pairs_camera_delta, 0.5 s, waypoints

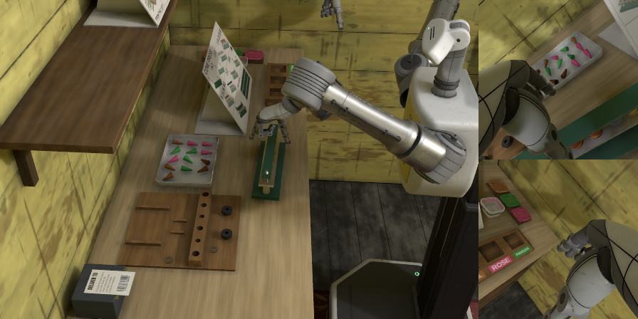R 346 -521 2068, 0 79 61, -31 -58 75, 104, tips 9 -10 133, 25 112 135, 7 113 135, -11 113 131. L 99 -71 1795, 0 78 63, 99 9 -11, 71, tips 9 8 133, 16 -110 135, 6 -47 80, -11 -44 71. Base. Camera 1189, 0 -79 -61

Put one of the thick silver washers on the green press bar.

R: position x=+0 y=+0 z=-1 rotation rx=+0.1 ry=+0.0 rz=+0.0 | L: position x=-61 y=+41 z=-70 rotation rx=+0.2 ry=+4.7 rz=+3.6 grip=-22 thumb thumb_x=+2 thumb_y=-14 thumb_z=+0 index index_x=+0 index_y=+21 index_z=-5 middle middle_x=+0 middle_y=+0 middle_z=+0 ring ring_x=+0 ring_y=+0 ring_z=+0 | base forward=+0 left=+0 turn_left=+0.0
